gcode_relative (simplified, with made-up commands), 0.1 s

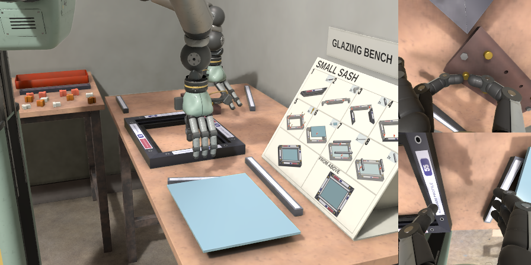R 457 -142 79, 0 0 -100, 25 -97 0, 99, tips 0 -59 145, 23 58 147, 0 58 147, -23 58 147. L 558 354 34, 0 0 -100, -75 66 0, 6, tips 0 14 129, 23 -100 131, 0 -9 130, -23 -101 131. Base. Camera 365 -1301 548, 8 93 -35, 100 -9 -1

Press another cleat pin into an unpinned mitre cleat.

T1 G91 G1 X0.0 Y0.0 Z0.0 A0.0 B0.0 C0.0 S99.7
T2 G91 G1 X-0.1 Y0.8 Z5.3 A0.0 B0.0 C0.0 S0.0
T2 M100 (index) 0.0 3.7 2.3
T2 M100 (middle) 0.0 1.9 -1.1
T2 M100 (ring) 0.0 1.7 0.6
